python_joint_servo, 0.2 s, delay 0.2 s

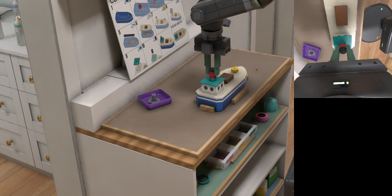R joints 7 20 91 0 69 91, 468 -112 148, 0 0 -100, -99 14 0, 21. Torso joints 367. Base. Camera -49 1303 857, 43 -77 -47, -89 -44 -8
arm.servo_j([0.114, 0.349, 1.591, 0.002, 1.201, 1.593])
arm.gripper.move(0.021)
torso.move(0.367)
base.move(0.000, 0.000, 0.000)

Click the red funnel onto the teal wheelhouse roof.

arm.servo_j([0.115, 0.360, 1.604, 0.002, 1.179, 1.591])
arm.gripper.move(0.000)
